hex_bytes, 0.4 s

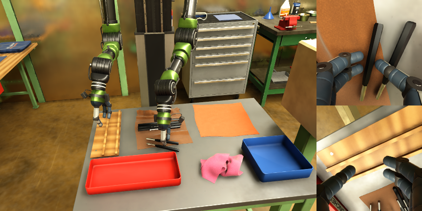R -268 608 845, 1 100 0, 25 0 97, 44, tips 0 -31 146, 12 30 147, -12 30 147. L 4 693 793, 1 100 1, -16 2 -99, 18, tips 0 18 145, 12 -18 146, -12 -17 147. Base. Camera 1560, -2 54 84, 100 4 0

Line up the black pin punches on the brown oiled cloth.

800800800800800800A718008008008008008008008008007FC803811800800800F308007AD80280083B804800858800800800800
